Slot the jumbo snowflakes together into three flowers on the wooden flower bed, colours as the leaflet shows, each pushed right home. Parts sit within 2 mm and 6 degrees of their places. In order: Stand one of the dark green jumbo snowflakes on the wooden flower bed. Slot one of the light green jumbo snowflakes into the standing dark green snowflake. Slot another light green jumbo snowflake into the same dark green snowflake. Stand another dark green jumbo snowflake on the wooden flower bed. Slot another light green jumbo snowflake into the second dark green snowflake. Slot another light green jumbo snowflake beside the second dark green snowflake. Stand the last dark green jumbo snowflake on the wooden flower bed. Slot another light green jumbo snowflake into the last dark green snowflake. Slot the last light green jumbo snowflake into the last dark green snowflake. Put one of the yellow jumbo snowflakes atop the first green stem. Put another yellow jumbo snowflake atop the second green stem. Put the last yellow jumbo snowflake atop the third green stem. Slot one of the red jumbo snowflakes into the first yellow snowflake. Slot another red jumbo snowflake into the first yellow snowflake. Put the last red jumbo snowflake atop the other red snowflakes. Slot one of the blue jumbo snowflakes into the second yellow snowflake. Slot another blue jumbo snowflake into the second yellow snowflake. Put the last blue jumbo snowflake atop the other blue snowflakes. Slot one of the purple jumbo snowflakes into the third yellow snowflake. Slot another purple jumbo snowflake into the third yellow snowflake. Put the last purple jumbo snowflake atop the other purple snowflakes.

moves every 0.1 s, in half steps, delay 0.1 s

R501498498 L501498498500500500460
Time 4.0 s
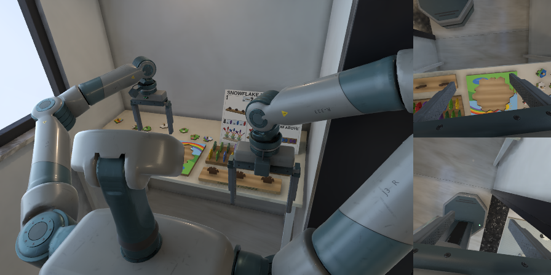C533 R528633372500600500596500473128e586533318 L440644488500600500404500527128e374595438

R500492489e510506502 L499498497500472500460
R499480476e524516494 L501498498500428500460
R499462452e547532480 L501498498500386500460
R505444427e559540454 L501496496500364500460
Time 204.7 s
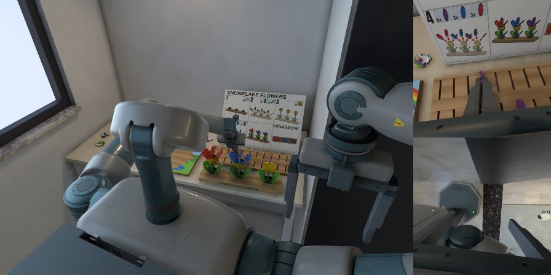C533 R552610336500600500590500456128e608558274 L527704535517582555595500470004e440616474

L504392489500500496500e486438497
L512382470496500483500
L517386446490500470500
L518402421486500460500
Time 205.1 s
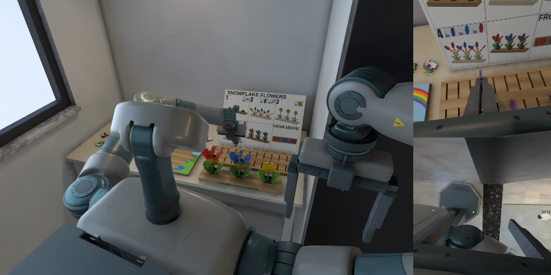C533 R552610336500600500590500456128e608558274 L528690533520581555595498469004e437608473

L518416404485500456500
L517428391484502453500
L516438384484502453500e416502499
L513446378484502453500e419512498
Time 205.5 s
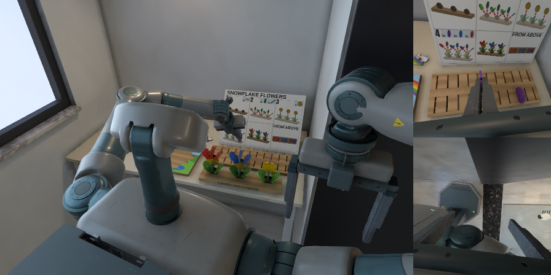C533 R552610336500600500590500456128e608558274 L531675520538579549592474471004e424603474

L512454376484500453500e430524498
L514462372484500453500e432538499
L516472371484502453500
L524488374486502458500
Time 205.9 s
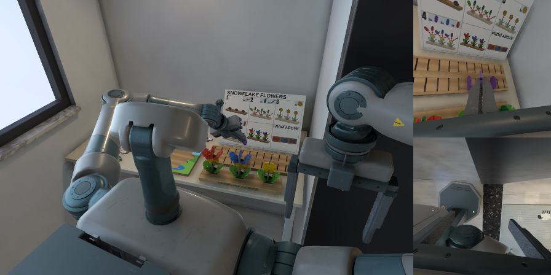C533 R552610336500600500590500456128e608558274 L534667500557570543582449474004e411606473

L532502381487502463500
L537518407491500473500e515572506
L539530434e534556507
L534532462
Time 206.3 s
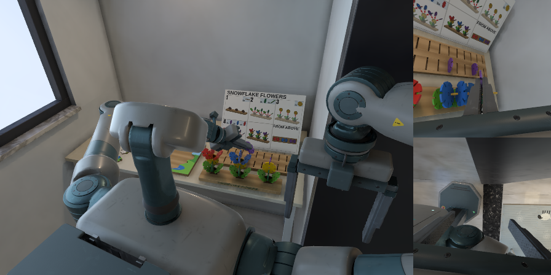C533 R552610336500600500590500456128e608558274 L538667482571559538569431478004e408617474

L528528479
L520520488
L514514493
hold
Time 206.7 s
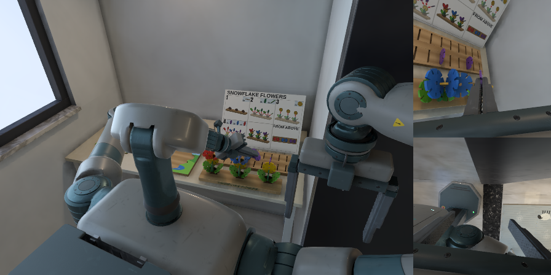C533 R552610336500600500590500456128e607558274 L543672477573558538567429479004e413623474

hold
hold
hold
L505504498499502502500
L513508494497504501500
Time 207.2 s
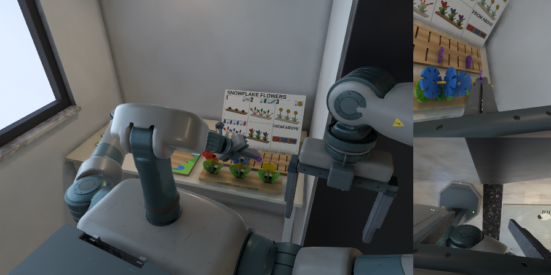C533 R552610336500600500590500456128e607558274 L544673476573557538567429478004e414624475

L521516491
L521520491
L521522489
L521522491e528512500
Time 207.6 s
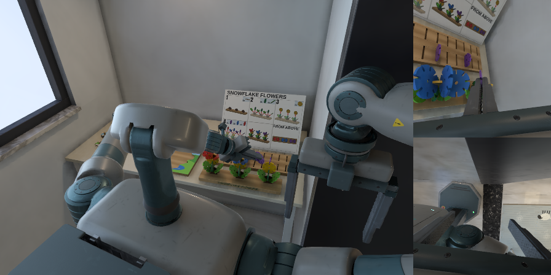C533 R552610336500600500590500456128e607558274 L547675475573558536567429478004e417625475

Le517508500
hold
L501510496
hold
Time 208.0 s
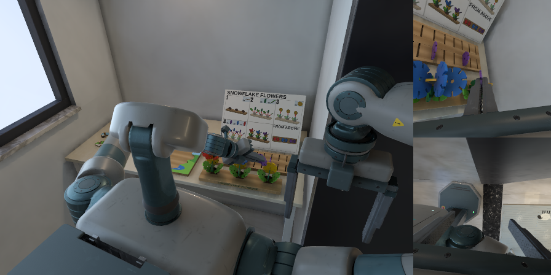C533 R552610336500600500590500456128e608557274 L550677475573557536567429478004e420627475

hold
hold
L501510496
L503510497
L503512497
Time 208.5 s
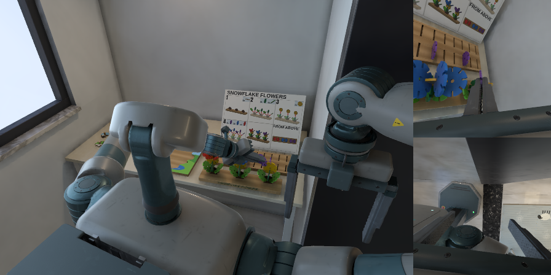C533 R552610336500600500590500456128e608557274 L550677475573557536567429478004e420627475

hold
L501510496
hold
hold
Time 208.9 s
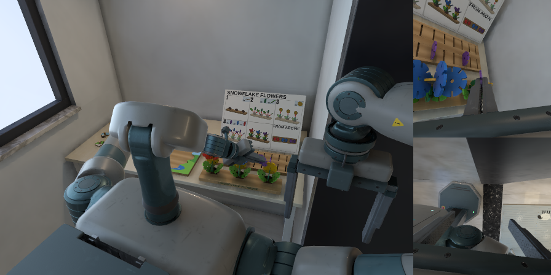C533 R552610336500600500590500456128e608557274 L550677475574557536566429478004e420628475

L504512495
L507516494
hold
L504516495
hold
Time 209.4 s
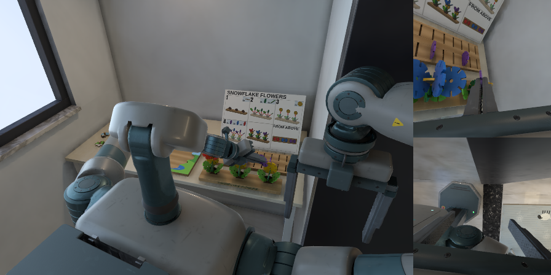C533 R552610336500600500590500456128e608557274 L551678474574557537566429478004e421629475

hold
L500512496
L497510497
L494506498
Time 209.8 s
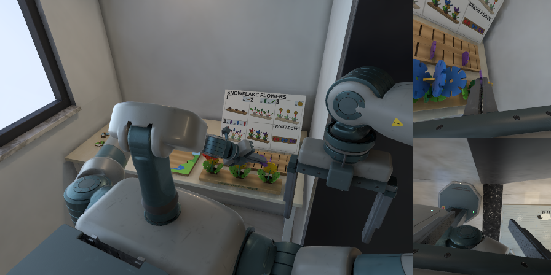C533 R552610336500600500590500456128e608557274 L551678475574557537566429478004e421629475

L494504498
L494502498
hold
hold
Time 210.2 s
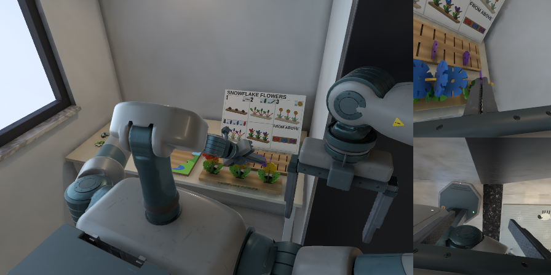C533 R552610336500600500590500456128e608557274 L550678475573558536567429478004e420628475

hold
L498500495504496500500
L496498494509490499500
L497498492514486497500
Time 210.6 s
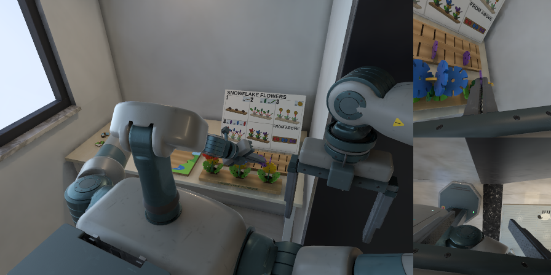C533 R552610336500600500590500456128e608557274 L550678475573557537567429478004e420628475

L498498495512488498500
L499498497500500500500e502496501
L501498503487514506500e486462503
L500500506477524508500
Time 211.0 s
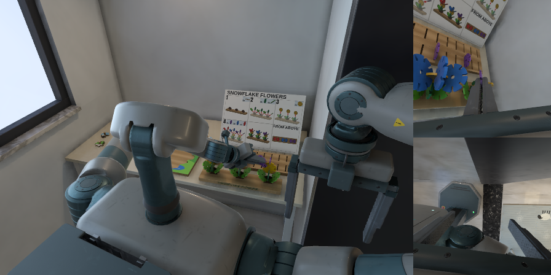C533 R552610336500600500590500456128e608558274 L550678474571555543568430478004e423631474

L500498506474526507500
L499500502483516504500
L501498498498502499500
L500500494508492497500
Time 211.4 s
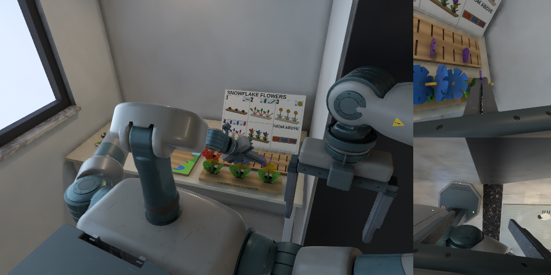C533 R552610336500600500590500456128e608558274 L550678475573562528568430478004e419624475

L498500493512488496500
L500500496508490497500
L499500497505494498500
hold
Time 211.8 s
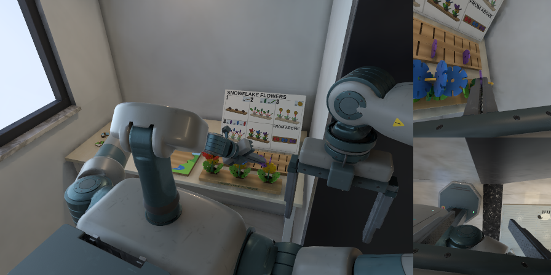C533 R552610336500600500590500456128e608558274 L550678474573559535567430478004e420627475

hold
hold
L503506497e506500500
L508510497e515502500
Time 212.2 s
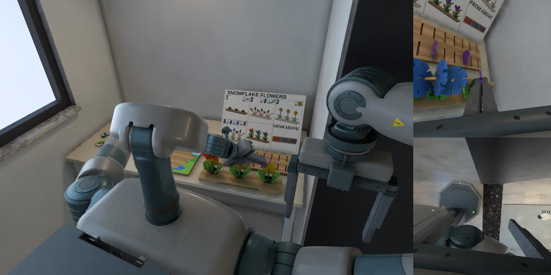C533 R552610336500600500590500456128e608558274 L550678474573558536567429478004e420628475

L508512497
hold
hold
hold
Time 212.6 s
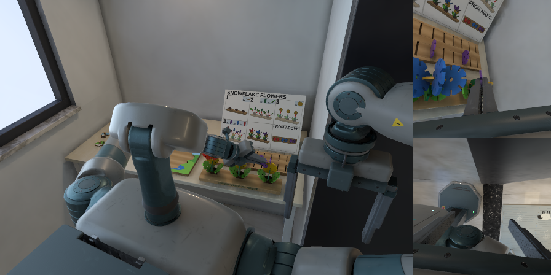C533 R552610336500600500590500456128e608558274 L551678474573557536567429478004e421628475

L503512497
L503514497
hold
L503514497
hold
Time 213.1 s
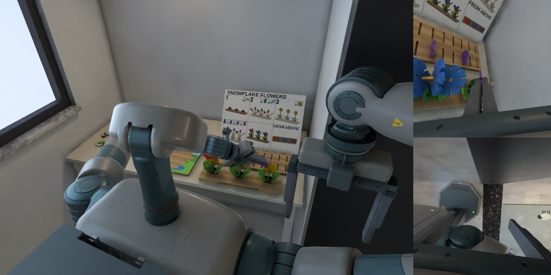C533 R552610336500600500590500456128e608558274 L551679474574557537566429478004e421629475

hold
hold
hold
hold
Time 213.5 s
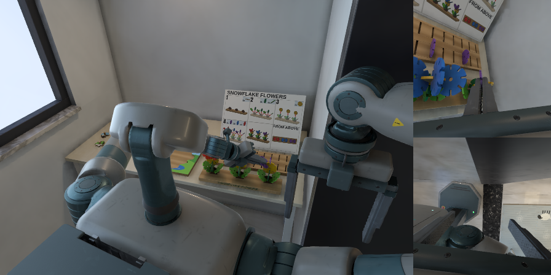C533 R552610336500600500590500456128e608558274 L552679474573558536567429478004e422629475

hold
L497502497
L496500499499502502514
L496500499499502502509
hold
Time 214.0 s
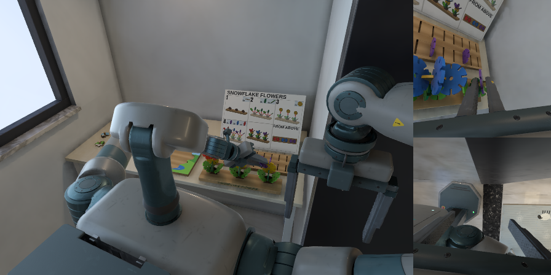C533 R552610336500600500590500456128e608558274 L551680474573558536567429478017e422629475

L496492500500500500500
L491490501
L476476506
L459456512e457462500
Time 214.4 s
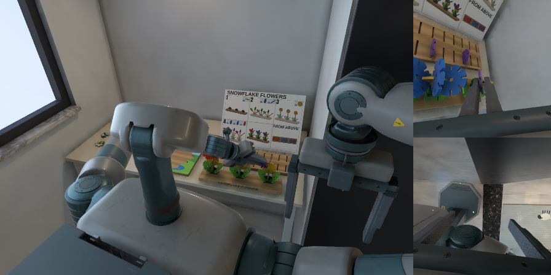C533 R552610336500600500590500456128e608558274 L551679474573558536567430478013e421628475

L439430519498498499500e436442498
L427410521494496500500e423428493
Re499496502 L434408519483492500500e430424492
L447418516470486499500e446428490
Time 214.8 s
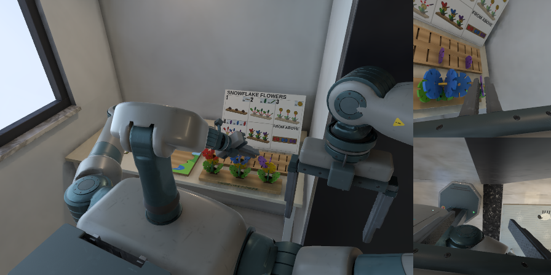C533 R552610336500600500590500456128e608558274 L542668477573559536567429480013e413621474

L462428515461482500500e465434491
L470434516457478500540
L476432518455478499540
L478432524455478499537
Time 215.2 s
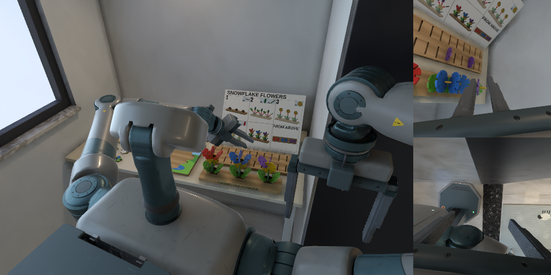C533 R552610336500600500590500456128e607557274 L535657480570565530568427501042e405610473

L483436532455478499500
L490448541455478499500
L499470551455478499500
L506496556455478499500
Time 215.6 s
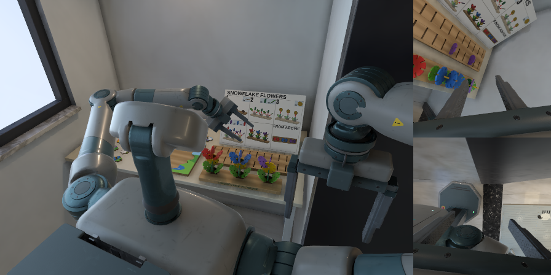C533 R552610336500600500590500456128e607557274 L533647486566572521566430528064e403604472

L510520558455478499500e529516507
L511536554457478500500
L511546547457476500500
L509552542458476498500
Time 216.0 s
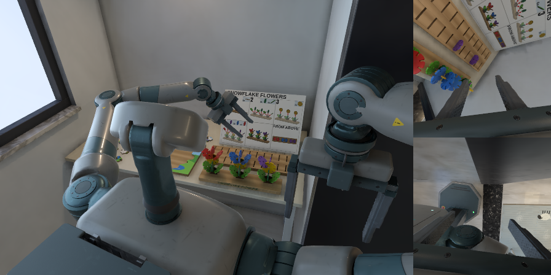C533 R552610336500600500590500456128e607557274 L535651495564576510561441552064e407606473

L509558538456476498500
L509560536456478498500
L508562533455478499500
L509562532457478500500
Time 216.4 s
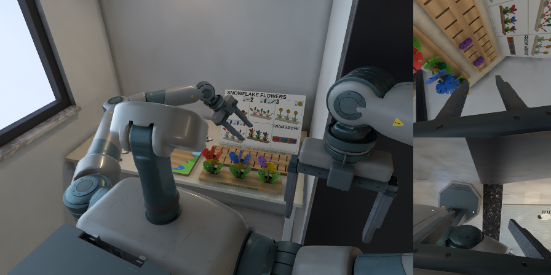C533 R552610336500600500590500456128e607557274 L537660501564577499553456573064e412612474

L509564527457476500500
L507566526457476500500
L506566524458476498500
L505568521458478498500
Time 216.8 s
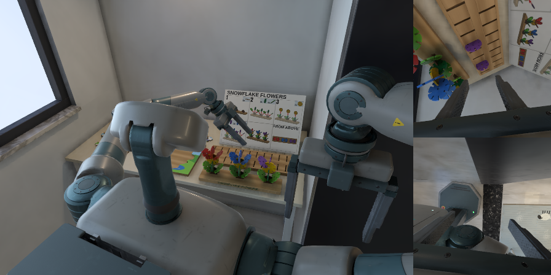C533 R552610336500600500590500456128e607557274 L538671506565575489543477587064e418621475

L505572519460478499500
L506578517464482499500
L505578515477486499500
L503570510
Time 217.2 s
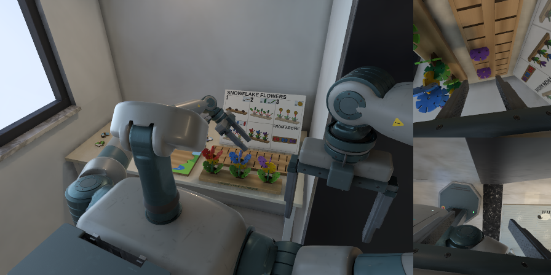C533 R552610336500600500590500456128e607557274 L539683509567572479532497595064e424630475

L500552506
L499534502
L498518499500500500500
hold
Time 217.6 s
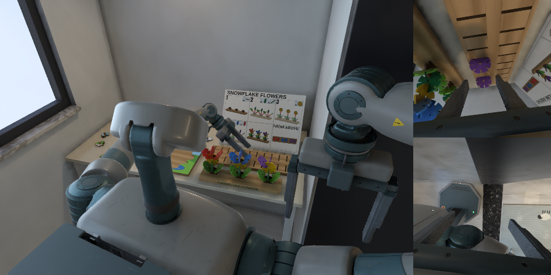C533 R552610336500600500590500456128e607557274 L540691511567571479530500595064e426636474

hold
hold
L499522497
L499548497
L499568497
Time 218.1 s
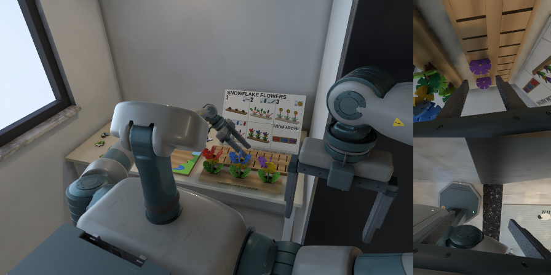C533 R552610336500600500590500456128e607557274 L540692511567571479530500595064e426637474

L498568499
L498550499
L498530499
L499512497
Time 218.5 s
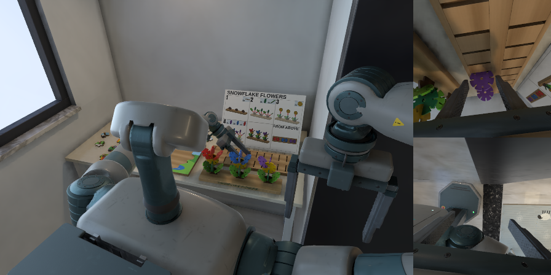C533 R552610336500600500590500456128e607557274 L540703511567571478530500595064e428643473

L499504497
hold
L498500499500500500460
L498498499500500500460
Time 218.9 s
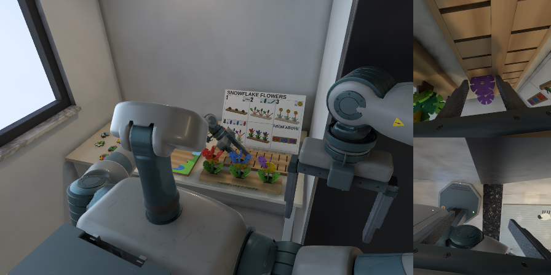C533 R552610336500600500590500456128e607557274 L540705511567571479530500595064e428644472

L498498499500500500460
L499498497500500500490
L499498497500500500490
L499498497500500500490
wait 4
L498480499
L500456500
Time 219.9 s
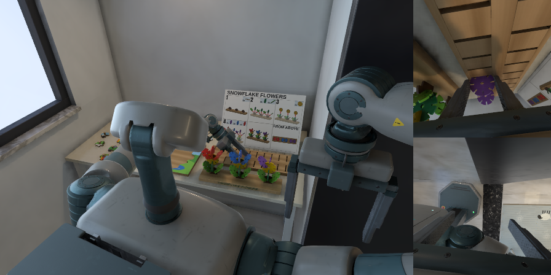C533 R552610336500600500590500456128e607557274 L540705510567571478530500595057e429644472

L505420498
L515394495502500505500
L531386486507500516500
L549388474510500530500
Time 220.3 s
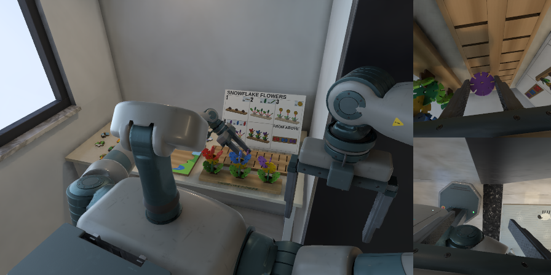C533 R552610336500600500590500456128e607557274 L541696510567571479530500595057e428638473

L562400458512500539500
L568410443515500544500
L566420431516500547500
L563426422516500547500
